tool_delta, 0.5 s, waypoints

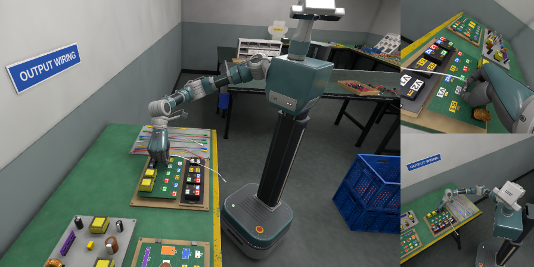R -111 577 668, 17 98 -8, -11 -6 -99, 0, tips 18 36 124, 18 55 125, 7 45 63, -10 43 56, -21 41 51. Base. Camera 1425, 3 54 84, 100 -5 0

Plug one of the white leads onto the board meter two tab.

R497498513501500500500t500529487i503473486m500500500r500500500l500500501 B500500500
